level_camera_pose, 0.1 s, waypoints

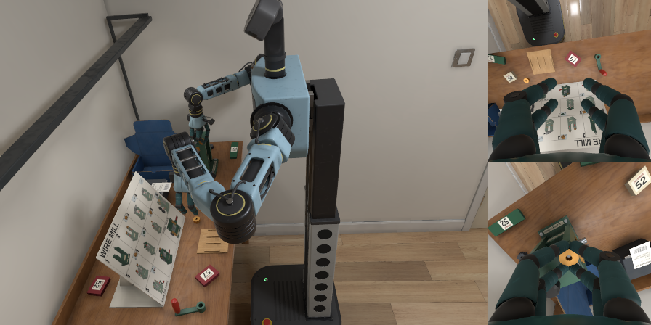R -274 891 1408, 0 100 0, -50 0 -87, 0, tips 19 -8 130, 19 7 130, -19 5 130, -19 -7 131. L -225 756 823, 1 100 0, -19 0 -98, 37, tips 19 27 131, 19 -26 131, -19 -26 131, -19 26 131. Base. Camera 1897, -5 59 80, 100 8 0
R431723602500600500450500413000t500500500i500500500m500500500r500500500 L444689456501600500481500402037t500500500i500500500m500500500r500500500 B500500500

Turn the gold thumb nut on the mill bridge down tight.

R431722602500600500446500416000t500525484i500464472m500464471r500539468 L444689456500600500482500402036r500499500
